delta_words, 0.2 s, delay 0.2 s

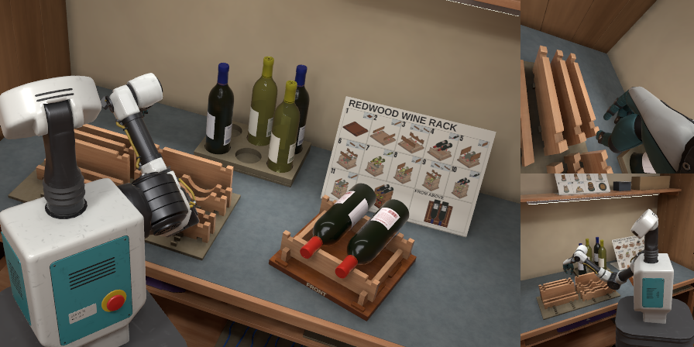R -243 1091 1589, 4 99 11, -42 -8 90, 11, tips 15 28 125, 15 65 125, 6 44 75, -10 40 66, -21 39 59. Base. Camera 1262, 6 61 79, 100 -10 0

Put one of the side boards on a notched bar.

R left 49 down 6 near 9 tipnear 1 cw 17 tipleft 2 open 1i500500501m500500500r499500500l500500500
